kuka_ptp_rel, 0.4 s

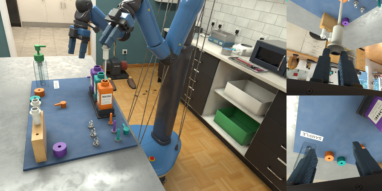R joints -20 18 107 0 -111 0, 536 -50 193, 24 9 -97, -34 94 0, 68. L joints -9 8 140 -20 -106 14, 513 223 327, 67 23 -71, -32 95 0, 20. Torso joints 782. Base. Camera 830 881 532, -54 -68 -50, -82 57 12

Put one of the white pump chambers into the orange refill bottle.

R: PTP_REL {A1 0.06, A2 -0.02, A3 0.00, A4 0.04, A5 0.03, A6 -0.04}
L: PTP_REL {A1 0.03, A2 -9.35, A3 -5.81, A4 0.70, A5 14.34, A6 4.95}
L: GRIP(15.5)
